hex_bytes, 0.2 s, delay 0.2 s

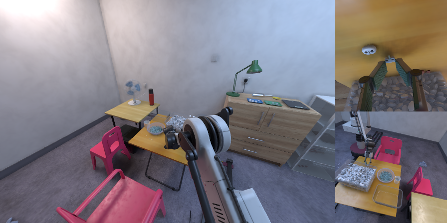R 64 726 750, 21 87 45, -91 0 42, 19. Base. Camera 755, 0 48 88, 100 0 0

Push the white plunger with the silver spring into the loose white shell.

8427AD81B800800800E63800800800
